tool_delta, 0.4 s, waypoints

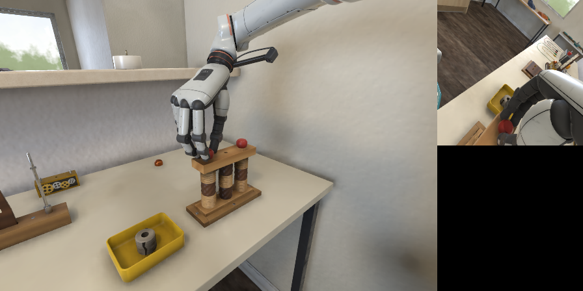R -28 182 453, 0 100 -1, -61 0 -79, 21, tips 20 45 177, 34 87 179, 9 87 178, -14 57 91, -30 56 82. Base. Camera 360, 0 36 93, 100 1 0

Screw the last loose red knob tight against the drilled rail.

R501501499500499572484t503519495i499491497m500492497r500500494l501501495 B500500500
